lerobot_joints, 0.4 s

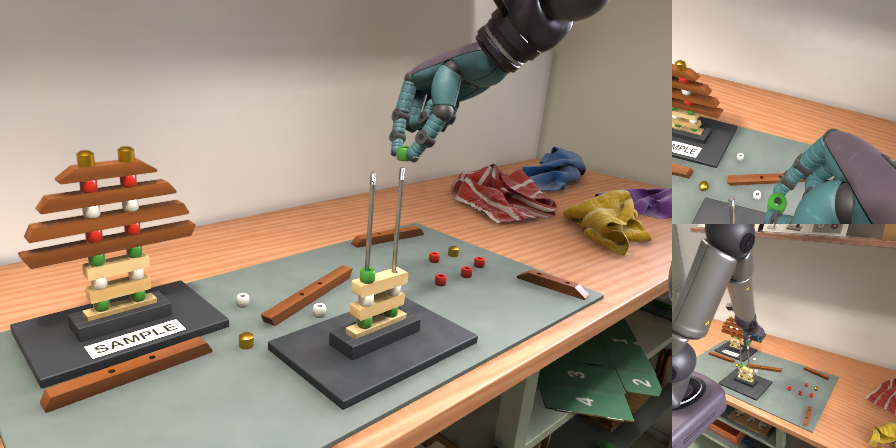R joints 54 29 55 133 7 -9 -2, 467 57 264, 6 42 -90, 99 -14 0, 6, tips 15 31 124, 16 59 126, 6 45 63, -10 43 56, -22 42 51. Torso joints 852. Base. Camera 29 537 394, 71 -62 -33, -64 -77 4
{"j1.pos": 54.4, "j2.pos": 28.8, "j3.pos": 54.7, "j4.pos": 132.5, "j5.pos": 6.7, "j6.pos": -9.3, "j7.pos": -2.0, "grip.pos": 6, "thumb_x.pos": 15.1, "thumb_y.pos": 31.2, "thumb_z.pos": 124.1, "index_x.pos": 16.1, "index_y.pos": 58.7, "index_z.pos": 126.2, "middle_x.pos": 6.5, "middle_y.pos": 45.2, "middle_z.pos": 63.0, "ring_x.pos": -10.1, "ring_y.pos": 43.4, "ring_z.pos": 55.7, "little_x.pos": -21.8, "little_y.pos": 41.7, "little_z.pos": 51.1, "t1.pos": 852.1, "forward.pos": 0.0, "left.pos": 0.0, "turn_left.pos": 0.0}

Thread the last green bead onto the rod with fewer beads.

{"j1.pos": 53.3, "j2.pos": 29.8, "j3.pos": 53.6, "j4.pos": 132.3, "j5.pos": 6.6, "j6.pos": -10.0, "j7.pos": -2.4, "grip.pos": 0, "thumb_x.pos": 17.1, "thumb_y.pos": 41.2, "thumb_z.pos": 122.1, "index_x.pos": 17.7, "index_y.pos": 47.6, "index_z.pos": 122.7, "middle_x.pos": 6.4, "middle_y.pos": 45.3, "middle_z.pos": 63.0, "ring_x.pos": -10.2, "ring_y.pos": 43.7, "ring_z.pos": 55.4, "little_x.pos": -21.4, "little_y.pos": 41.6, "little_z.pos": 51.1, "t1.pos": 852.1, "forward.pos": 0.0, "left.pos": 0.1, "turn_left.pos": 0.0}
